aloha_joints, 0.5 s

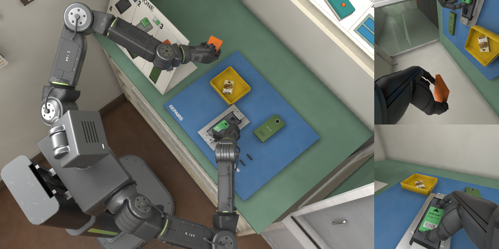R joints 42 52 -48 116 54 -58 66, 517 -123 57, -5 56 -83, 100 -1 -6, 38, tips 13 4 105, 13 73 105, 6 38 52, -9 35 48, -18 34 43. L joints 118 38 -116 110 -148 44 -164, 629 91 254, 85 31 -42, -34 94 0, 27, tips 13 -12 104, 13 -67 105, 6 -38 53, -9 -36 47, -18 -35 43. Torso joints 632. Base. Camera 157 -394 1448, 18 25 -95, 78 -62 -2
[2.066, 0.658, -2.024, 1.926, -2.583, 0.763, -2.858, 0.34, 0.013, -0.012, 0.104, 0.013, -0.067, 0.105, 0.006, -0.038, 0.053, -0.009, -0.036, 0.047, -0.018, -0.035, 0.043, 0.740, 0.901, -0.844, 2.025, 0.948, -1.011, 1.159, 0.48, 0.013, 0.004, 0.105, 0.013, 0.073, 0.105, 0.006, 0.038, 0.052, -0.009, 0.035, 0.048, -0.018, 0.034, 0.043, 0.632, 0.000, 0.000, 0.000]

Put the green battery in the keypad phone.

[2.066, 0.658, -2.024, 1.927, -2.583, 0.763, -2.858, 0.15, 0.014, -0.032, 0.100, 0.015, -0.048, 0.102, 0.006, -0.038, 0.053, -0.009, -0.036, 0.047, -0.018, -0.035, 0.043, 0.691, 0.908, -0.827, 2.011, 0.963, -0.926, 1.160, 0.29, 0.014, 0.014, 0.105, 0.013, 0.064, 0.105, 0.006, 0.038, 0.052, -0.008, 0.035, 0.048, -0.018, 0.034, 0.043, 0.632, 0.000, 0.000, 0.000]
